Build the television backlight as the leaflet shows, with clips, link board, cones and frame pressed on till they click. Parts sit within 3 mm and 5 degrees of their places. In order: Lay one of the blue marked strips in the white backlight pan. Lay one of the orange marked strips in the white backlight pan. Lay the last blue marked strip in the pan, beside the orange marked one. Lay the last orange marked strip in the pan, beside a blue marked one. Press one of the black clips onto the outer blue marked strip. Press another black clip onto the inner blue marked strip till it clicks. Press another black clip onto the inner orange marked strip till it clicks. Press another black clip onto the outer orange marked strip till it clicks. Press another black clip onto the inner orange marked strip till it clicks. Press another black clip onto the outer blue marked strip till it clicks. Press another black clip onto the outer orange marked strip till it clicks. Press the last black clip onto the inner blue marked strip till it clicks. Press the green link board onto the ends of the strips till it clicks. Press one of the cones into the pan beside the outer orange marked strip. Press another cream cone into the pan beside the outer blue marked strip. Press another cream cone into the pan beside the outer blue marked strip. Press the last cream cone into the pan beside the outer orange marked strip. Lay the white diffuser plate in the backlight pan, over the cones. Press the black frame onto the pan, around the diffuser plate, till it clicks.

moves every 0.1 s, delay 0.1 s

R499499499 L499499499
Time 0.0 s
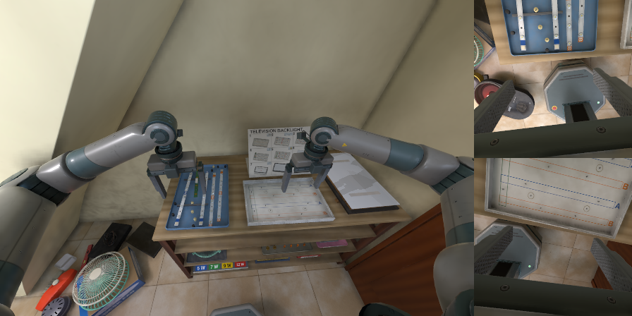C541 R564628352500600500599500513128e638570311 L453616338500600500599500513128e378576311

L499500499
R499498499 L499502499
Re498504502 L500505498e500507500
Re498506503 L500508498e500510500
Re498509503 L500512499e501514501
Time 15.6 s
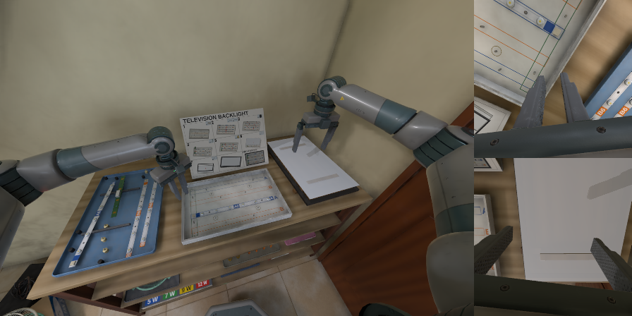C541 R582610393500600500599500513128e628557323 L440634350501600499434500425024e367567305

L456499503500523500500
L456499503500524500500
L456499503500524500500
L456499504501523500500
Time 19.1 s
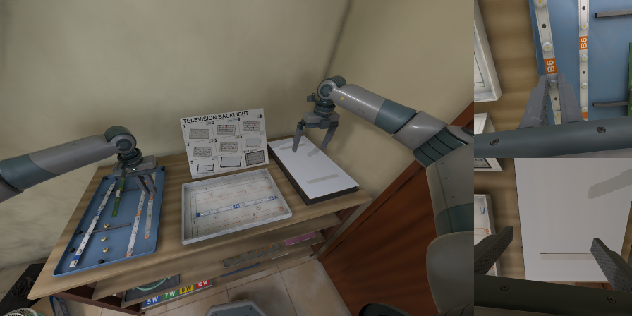C541 R582610394500600500599500513128e628557323 L414634354500600500406500465015e355565292

L541498502500477500500e522502526
L542499502500477500500e523502526
L543499501500477500500
L543499501500477499500
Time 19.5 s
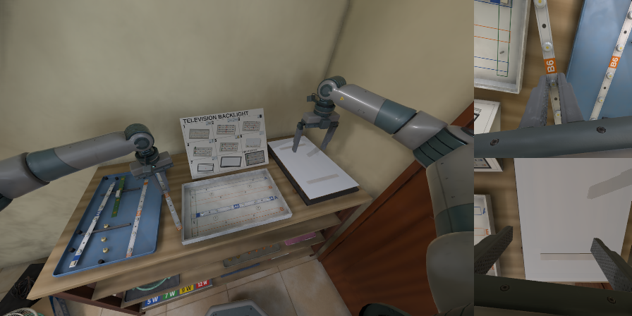C541 R582610393500600500599500513128e628557323 L426634355500600500418500443015e361565298

L543499502500477499500
L542499502500477499500
L542499502500477500500
L542499501500477500500
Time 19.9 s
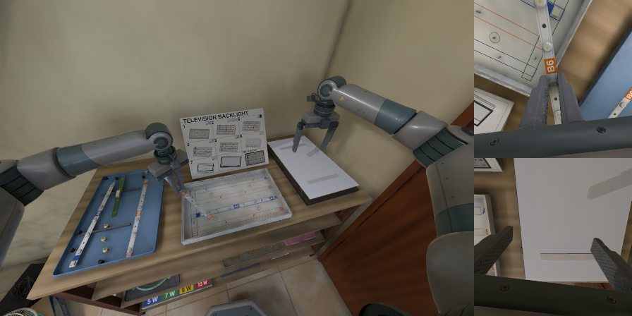C541 R582610393500600500599500513128e628557323 L443634356500600500440500420015e372567309

L542499501500476500500
L542500502500476500500
L542500502500477500500
L542499502500477499500e534503520
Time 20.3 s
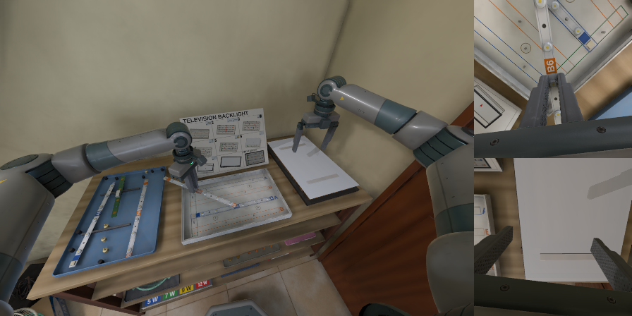C541 R582610393500600500599500513128e628556323 L458634357500600500465500406015e384570316

L542499501501477499500
L542499501501477499500
L542499501500477500500
L542499502500477500500
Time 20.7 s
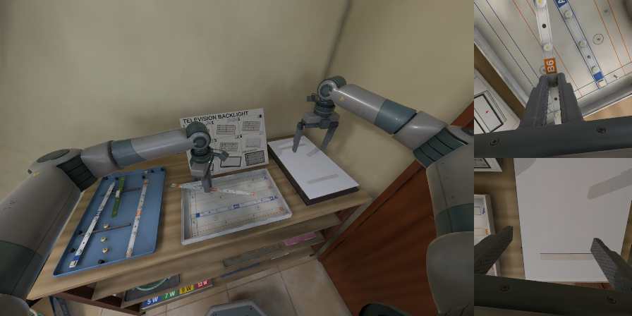C541 R582610393500600500599500513128e628557323 L473634357500600500493500400015e396571323

L541500502500477500500
L535504501501479500500
L528509500501482499500
L519517500500488499500
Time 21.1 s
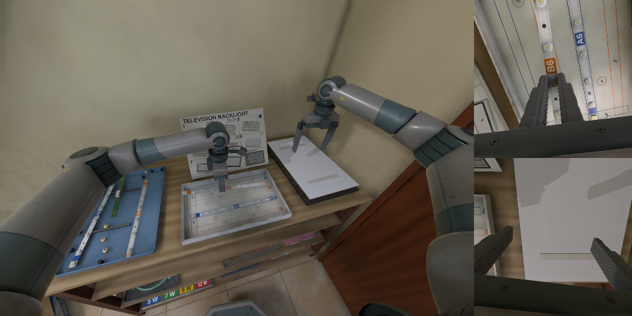C541 R582610393500600500599500513128e628557323 L486636358500600500519500402015e407573327

L512522500
L505517500
L502508499
hold
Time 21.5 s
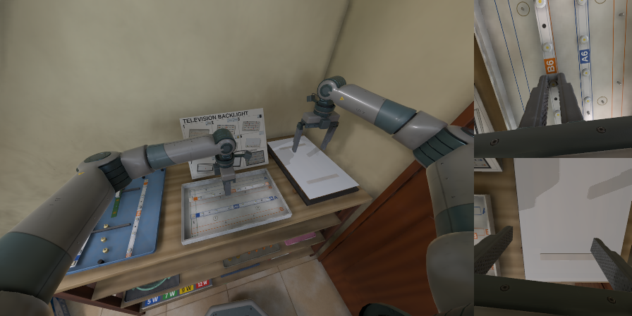C541 R582610393500600500599500513128e628556323 L490642358500600500524500403015e410577326

hold
hold
L499506499
L499512499
L499515499
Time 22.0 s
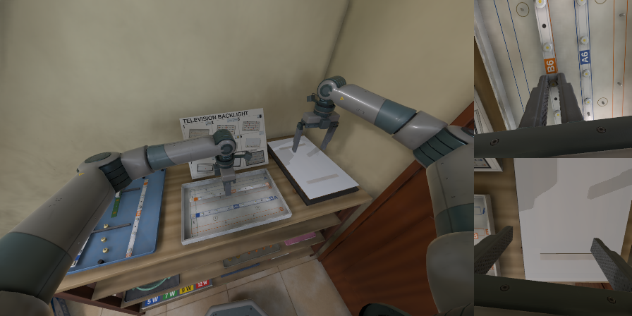C541 R582610393500600500599500513128e628557323 L490643358500600500524500403015e410578326

L499513499
L499511499
L499509499
L499506499
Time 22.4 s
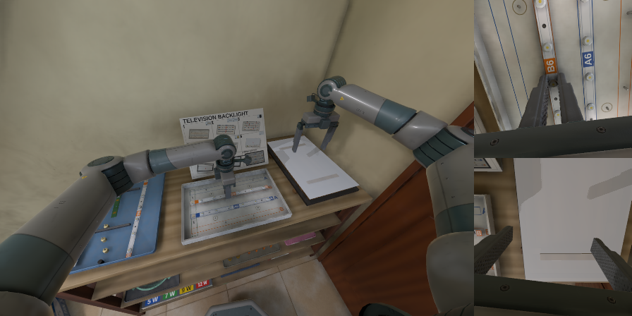C541 R582610393500600500599500513128e628557323 L490648358500600500524500403015e411581326

hold
hold
hold
L500499499500500500510
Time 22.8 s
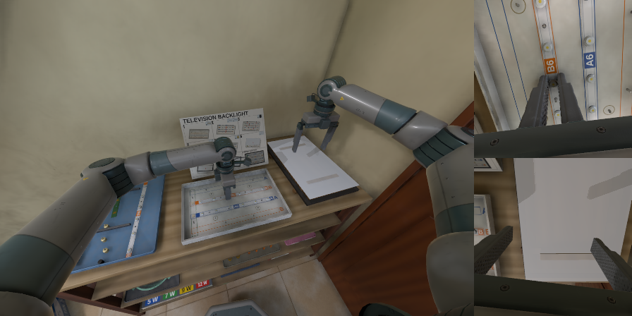C541 R582610393500600500599500513128e628557323 L490649358500600500524500403015e411581326

L500499499500500500509
hold
hold
L499492499
L499478499e500486504
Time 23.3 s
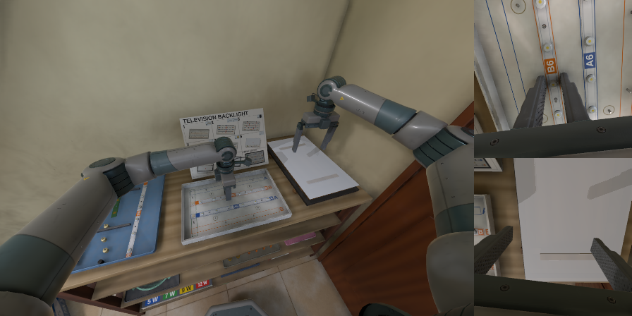C541 R582610393500600500599500513128e628557323 L490649358500600500524500403024e411581326

L493465498501498500500e492479503
L483458495501495500500e484476501
L468464492500490500500
L452478489499484500500
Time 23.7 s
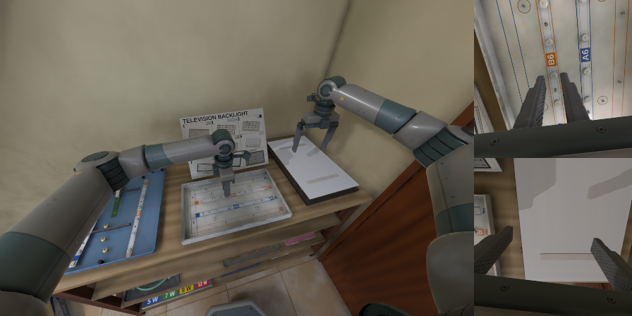C541 R582610393500600500599500513128e628556323 L488640358500600501526501404024e408575326

L442491486499480500500
L437498485499479500500
L436499485500479500500
L436499485500479500500
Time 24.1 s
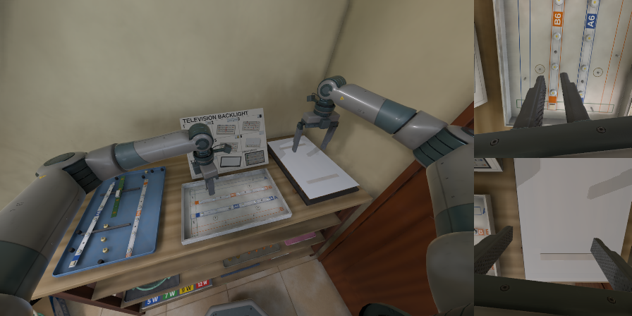C541 R582610393500600500599500513128e628556323 L467634354500600500549500413024e386574317

L436499485500479500500
L437500485499479500500e452496464
L437500485499479500500
L436500485499479501500
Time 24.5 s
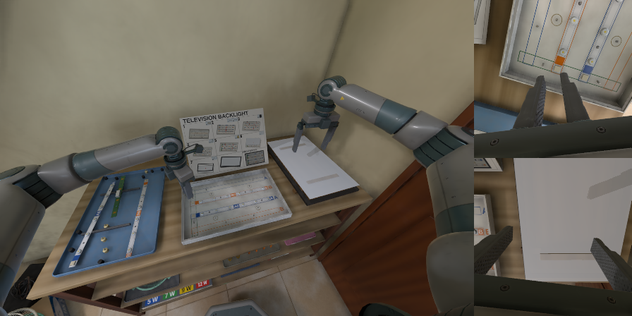C541 R582610393500600500599500513128e628556323 L447634350501600501567500426024e373573308

L436499485500479501500
L436499485500479501500
L437499485500479500500
L437499485500479500500
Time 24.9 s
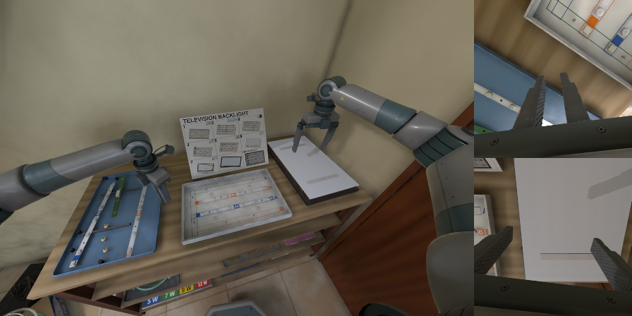C541 R582610393500600500599500513128e628557323 L422634344500600501586500449024e354571289

L436500485500479500500
L436499485500479500500
L437499485500479500500e476489456
L437499485499479501500
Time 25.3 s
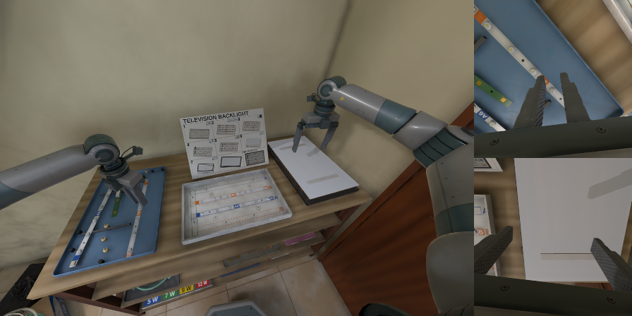C541 R582610394500600500599500513128e628557323 L400634340501600501596500473024e343569272

L437499485500478501500
L437499485500478501500
L438500485500479500500
L440500486500480500500
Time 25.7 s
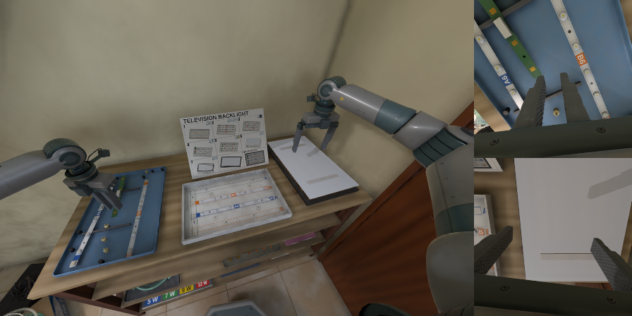C541 R582610394500600500599500513128e628557323 L377634335500600500600500499024e337565257

L450505488500483500500
L465513491500488501500
L481515496500494501500
L492511498
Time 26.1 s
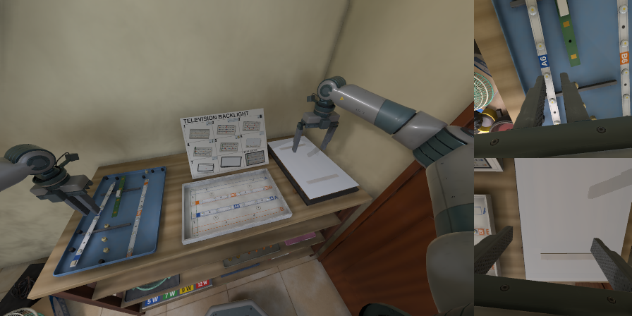C541 R582610394500600500599500513128e628557323 L362636332501600500599499517024e336564250

hold
hold
hold
hold
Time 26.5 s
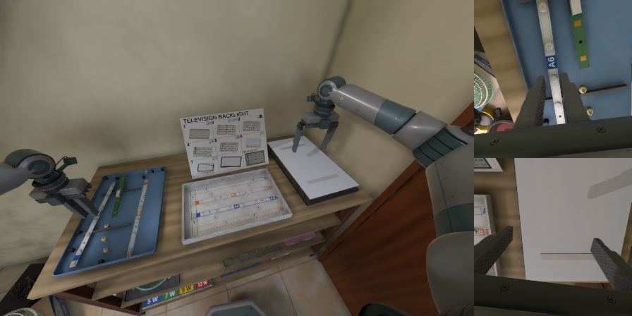C541 R582610394500600500599500513128e628557323 L360639331500600500598500519024e335565249

hold
L501498500
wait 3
L501507499
L501515498
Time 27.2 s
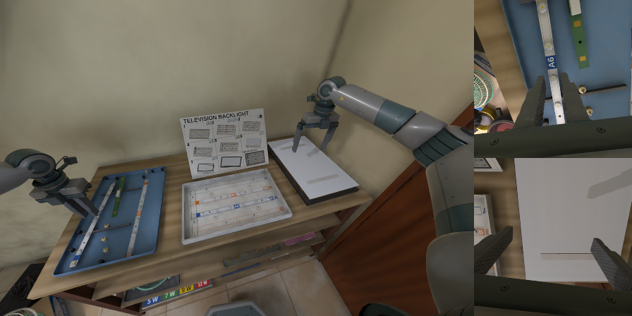C541 R582610394500600500599500513128e628557323 L360639331500600500598500519024e335565250

L501521498499500500500
L501520498
L501513499
hold
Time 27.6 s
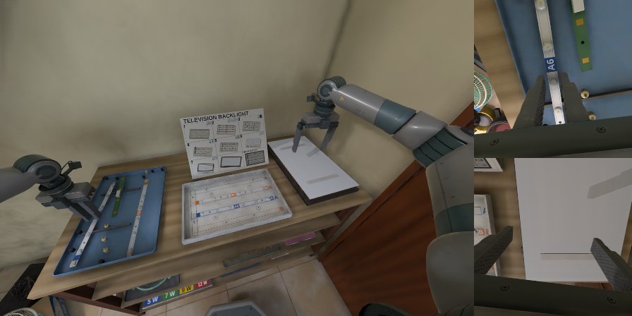C541 R582610394500600500599500513128e628557323 L360646331500600499598500519024e336567250

hold
hold
L500499499500500500484
hold
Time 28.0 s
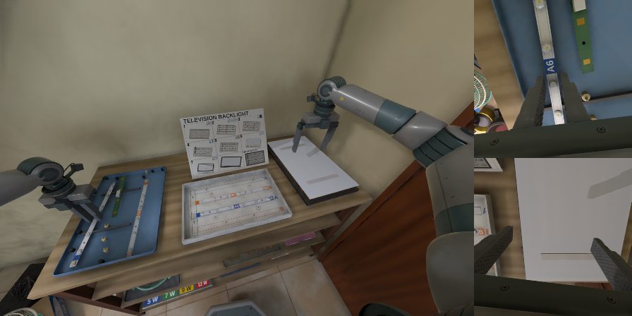C541 R582610394500600500599500513128e628557323 L360647331500600499598500519023e336568251

hold
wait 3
L501484499
L505470499e499489502
L519462499501505500500
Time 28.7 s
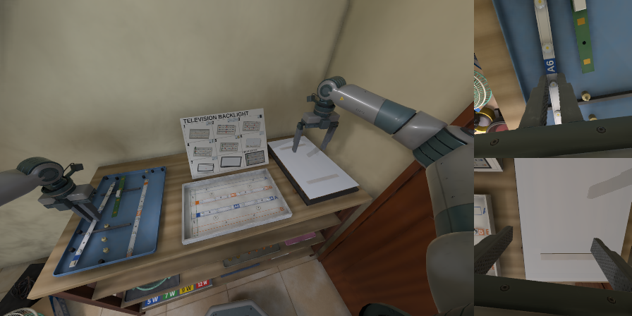C541 R582610394500600500599500513128e628557323 L360645331500600499598500519015e336566250

L535467498500511500500
L551479497500516500500
L561489497500519500500
L566496499500521499500
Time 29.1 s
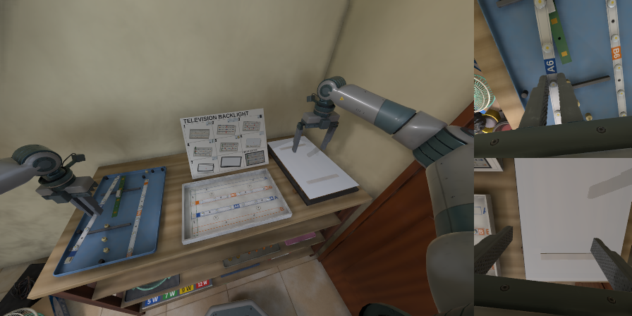C541 R582610394500600500599500513128e628557323 L373635331500600500600500505015e337565255

L567499501500522499500
L567500504500522499500e518509545
L567500508500522500500
L566499514500522500500
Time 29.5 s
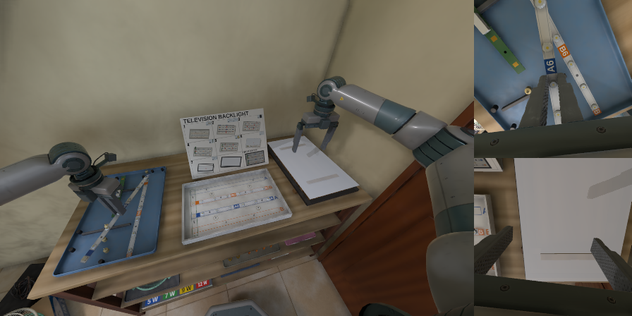C541 R582610394500600500599500513128e628557323 L396634331500600500598500479015e342568269

L565499519500522500500
L562499523500522499500
L561499527500521499500
L560498529500521499500
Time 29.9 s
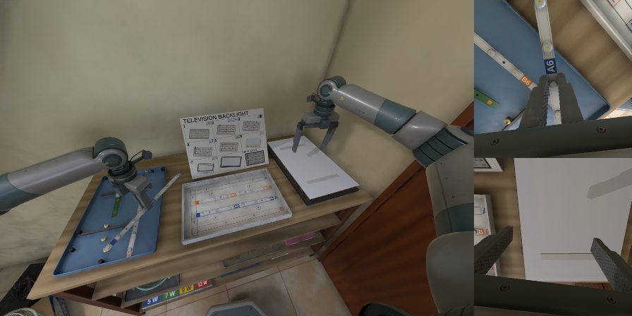C541 R582610394500600500599500513128e628557323 L416634337499600500590500456015e350571284

L560499530501521500500e546503553
L559499530501521500500
L559499530501521500500
L559499530501521499500
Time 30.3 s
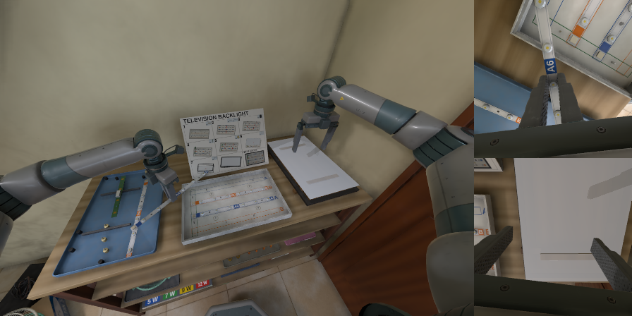C541 R582610393500600500599500513128e628557323 L440634349499600499574500432015e370573306

L559499530501521499500
L559499530501521499500
L559498531501521500500
L559498530501521500500
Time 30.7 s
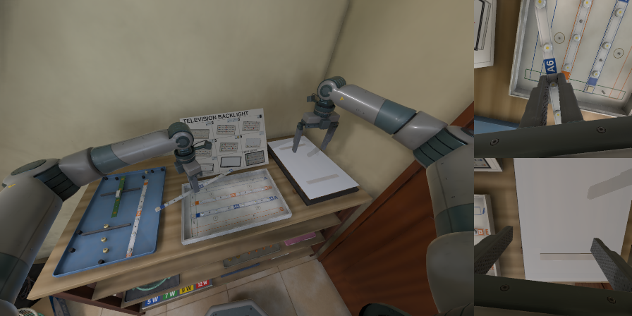C541 R582610393500600500599500513128e628557323 L461635360500600499554499416015e390573319

L557499530501521499500e558494527
L551504526501520499500
L542510522501517499500
L528518514502511500500
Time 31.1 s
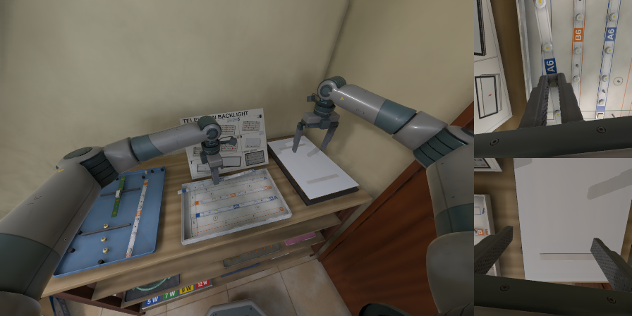C541 R582611393500600500599500513128e628557323 L481635370500600499531499405015e409572327

L515523507
L505518502
L501508500500500499500
hold
